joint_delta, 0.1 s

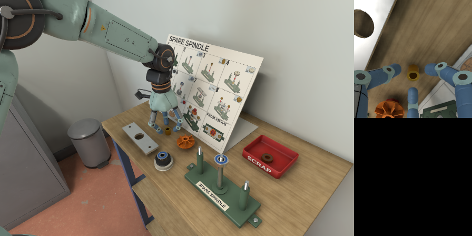R joints -9 21 94 -2 54 11, 485 80 32, -1 0 -100, 100 -1 -1, 42, tips 0 -29 146, 25 15 146, -25 15 146. Torso joints 173. Base. Camera 183 -404 486, 47 65 -59, 77 -63 -9

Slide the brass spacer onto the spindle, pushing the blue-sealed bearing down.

R501507507499486500501t500500500i501500500m500500500 B500500500
